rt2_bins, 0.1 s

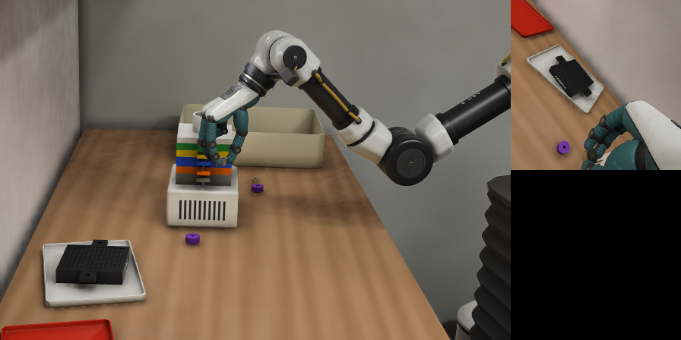R 646 -234 168, 1 -1 -100, 99 15 1, 9, tips 15 34 124, 24 59 125, 7 57 126, -10 41 57, -22 41 51. Base. Camera 948 1258 623, -23 -93 -30, -97 22 5

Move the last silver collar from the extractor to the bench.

0 127 132 111 128 128 128 255 128 128 128 128 128 128 128 128 128 128 128 128 128 128 128 128 128 128
